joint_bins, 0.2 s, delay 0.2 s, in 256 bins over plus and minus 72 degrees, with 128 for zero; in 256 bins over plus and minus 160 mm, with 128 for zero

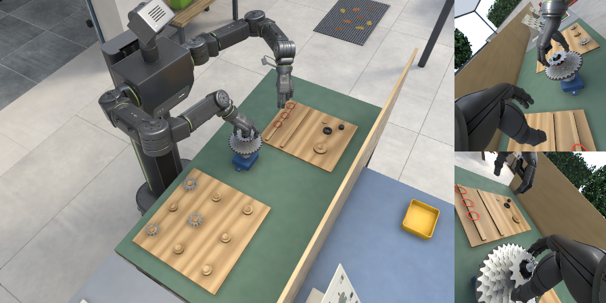R joints 106 13 -101 114 -119 67 -101, 440 98 169, 4 -2 -100, 85 52 3, 65, tips 13 -1 105, 20 76 105, 5 77 105, -8 35 51, -18 34 46. L joints 96 82 -84 115 105 -64 -16, 454 297 213, 0 0 -100, -67 74 0, 50, tips 13 -8 105, 20 -70 106, 5 -71 106, -8 -33 56, -17 -33 50. Torso joints 717. Base. Camera 1067 -626 1259, -45 44 -78, 74 67 -4

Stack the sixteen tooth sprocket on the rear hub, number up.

128 128 128 128 128 128 128 157 128 128 128 128 128 128 128 128 128 128 128 128 128 128 128 128 128 128 128 128 128 128 160 128 128 128 128 128 128 128 128 128 128 128 128 128 128 128 128 128 128 128
